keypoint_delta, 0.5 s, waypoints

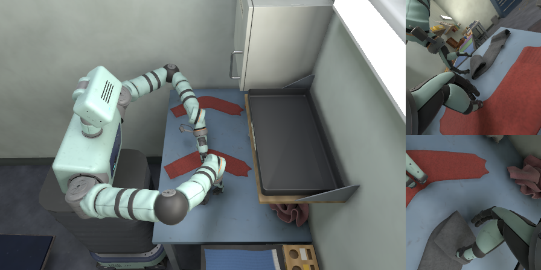R -5 1026 545, -58 81 -4, 81 58 6, 61, tips 13 3 104, 18 76 105, 4 76 105. L -25 1031 702, 4 99 -13, -28 14 95, 9, tips 13 -29 104, 18 -50 105, 3 -50 105. Base. Camera 1072, -2 77 63, 100 2 0

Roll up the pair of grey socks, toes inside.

R485508499506509501519506502t500499500m500499500 L500500500498500504501499496t500500500i500500500 B500500500
